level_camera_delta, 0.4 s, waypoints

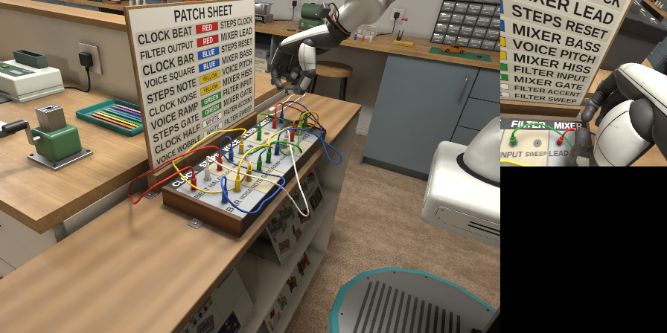R 107 283 865, -22 97 -13, -60 -3 80, 2, tips 25 49 154, 26 84 156, 9 62 106, -14 57 94, -30 55 85. Base. Camera 421, 3 51 86, 100 -6 0

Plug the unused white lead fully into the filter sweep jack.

R511499571486538528501t500500500i500500500m500500500r500500500l500501500 B500500500
